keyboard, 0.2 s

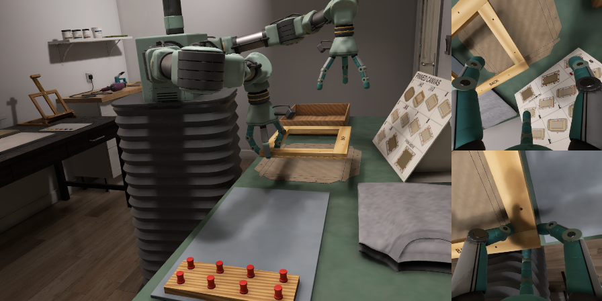R 95 326 1024, 11 99 6, -90 13 -41, 38, tips 0 -28 146, 23 12 144, -23 13 144. L 374 177 1224, 0 100 0, 36 0 93, 142, tips 0 82 147, 71 -41 147, -71 -41 147. Base. Camera 441, -2 29 96, 100 8 0

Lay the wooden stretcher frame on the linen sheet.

R> d14 f4 w42 x15
